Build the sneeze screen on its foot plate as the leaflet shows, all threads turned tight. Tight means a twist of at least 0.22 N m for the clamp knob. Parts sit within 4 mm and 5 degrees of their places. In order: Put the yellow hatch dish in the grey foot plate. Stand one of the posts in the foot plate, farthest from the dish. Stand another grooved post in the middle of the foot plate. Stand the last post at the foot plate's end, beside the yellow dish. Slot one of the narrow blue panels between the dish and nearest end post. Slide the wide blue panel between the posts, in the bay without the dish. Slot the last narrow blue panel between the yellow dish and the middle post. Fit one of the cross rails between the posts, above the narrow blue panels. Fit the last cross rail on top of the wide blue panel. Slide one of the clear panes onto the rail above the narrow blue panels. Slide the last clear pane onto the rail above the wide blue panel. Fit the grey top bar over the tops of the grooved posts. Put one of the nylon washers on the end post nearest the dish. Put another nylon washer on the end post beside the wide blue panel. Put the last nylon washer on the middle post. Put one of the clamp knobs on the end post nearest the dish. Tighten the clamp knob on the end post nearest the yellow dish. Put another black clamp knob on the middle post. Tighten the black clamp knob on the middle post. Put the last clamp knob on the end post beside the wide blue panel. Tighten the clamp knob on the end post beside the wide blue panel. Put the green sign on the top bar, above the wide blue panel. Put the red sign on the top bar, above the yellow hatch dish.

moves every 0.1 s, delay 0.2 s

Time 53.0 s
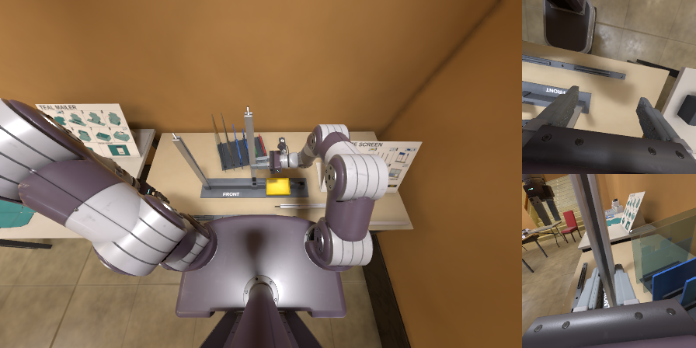C562 R488667355402518501502504600022e546594328 L400651302500600496400500499094e432537279 E500562

R501499498500500501500
hold
hold
R501501496501499500500
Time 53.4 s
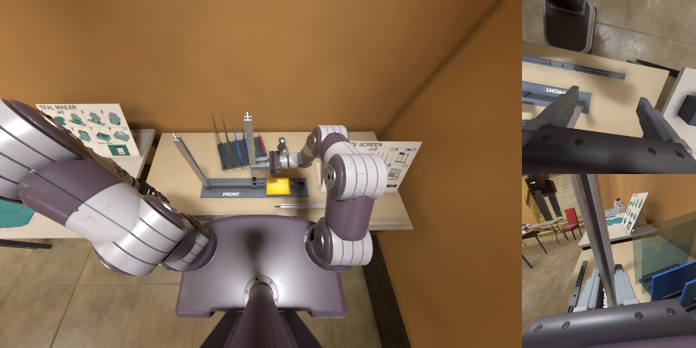C562 R488668355402518501501501600022e546595328 L400651302500600496400500499094e432537280 E500562

R501505492501499501500
R501508490
R502508491501500501500
R502507494
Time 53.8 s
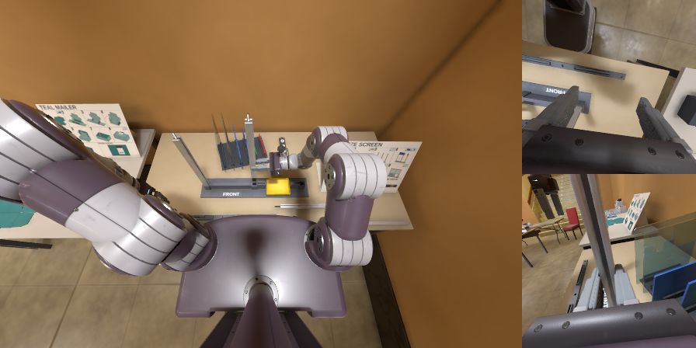C562 R488669353401517500500500600022e546596328 L400651302500600496400500499094e432537280 E500562

R501505497
hold
R500500498
hold
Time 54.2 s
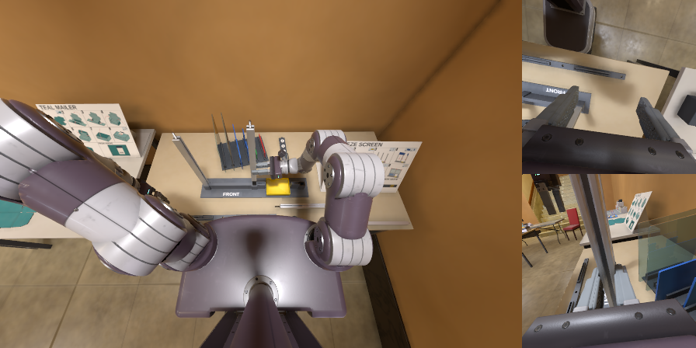C562 R489673351401516500500499600022e547599328 L400651302500600496400500499094e432537280 E500562

hold
R501501499
R501503499
R501505499
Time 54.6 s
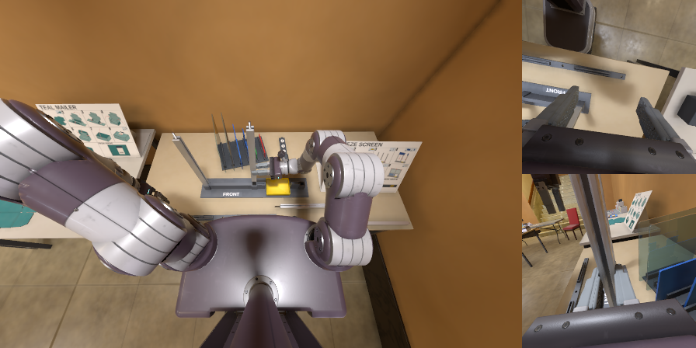C562 R489673351401517500500499600022e547599328 L400651302500600496400500499094e432537280 E500562

R501506499500501500500
R500506499
R500504499
R501502499
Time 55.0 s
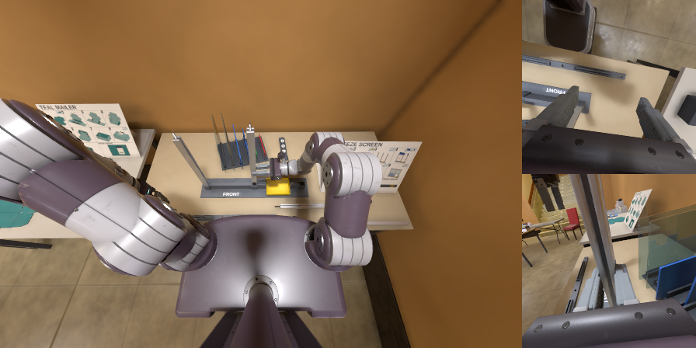C562 R489676351401517500500499600022e547602328 L400651302500600496400500499094e432537280 E500562

R501500499
hold
hold
R501502499
